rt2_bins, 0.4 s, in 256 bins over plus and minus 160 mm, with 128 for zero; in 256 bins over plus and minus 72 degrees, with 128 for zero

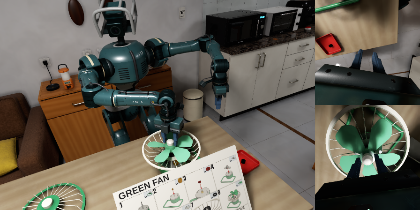R 571 -104 168, 0 0 -100, 89 46 0, 40. L 542 229 196, 0 0 -100, -77 63 0, 28. Base. Camera 1110 -497 759, -72 46 -52, 58 81 -9

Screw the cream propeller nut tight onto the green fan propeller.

0 128 128 128 128 128 210 163 128 128 128 128 128 128 189 128 128 128
